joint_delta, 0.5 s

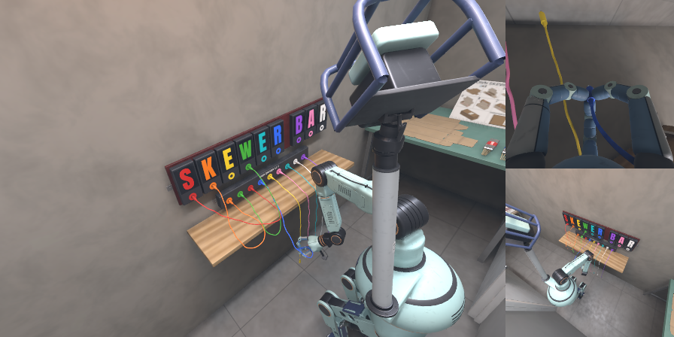R joints 14 82 113 -39 -70 -53, 369 31 496, 63 43 -65, 12 77 62, 6, tips 0 -10 131, 11 6 132, -10 6 132. Torso joints 196. Base. Camera -203 681 1661, 68 -47 -56, -62 -78 -10

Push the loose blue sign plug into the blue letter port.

R584450592380393274510t500520483i473484471m527484471
